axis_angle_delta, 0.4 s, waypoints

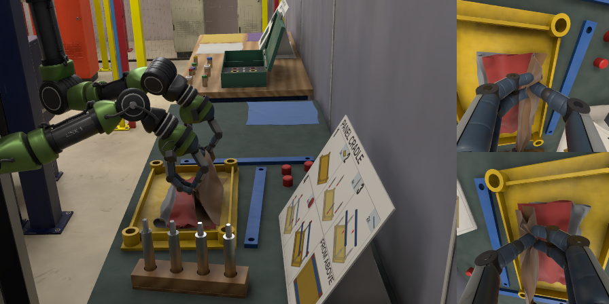R 498 -113 110, 21 0 -98, -98 -1 -21, 0, tips 0 -5 141, 12 7 144, -12 7 144. L 516 82 116, 18 1 -98, 98 1 18, 0, tips 0 4 141, 12 -7 144, -12 -7 145. Base. Camera 661 -1189 668, -6 91 -40, 100 5 -4

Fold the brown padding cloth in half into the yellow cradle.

right position: -2.0 -0.1 -1.7; rotation: 0.02 -1.00 0.00 4.4; thumb: 0.0 1.6 -0.9; index: 0.0 -1.2 -0.6; middle: 0.0 -1.3 -0.6
left position: -2.4 -0.1 -2.1; rotation: -0.01 -1.00 0.01 5.2; thumb: 0.0 -1.5 -0.9; index: 0.0 1.4 -0.7; middle: 0.0 1.4 -0.7
base: 0.0 0.0 0.0
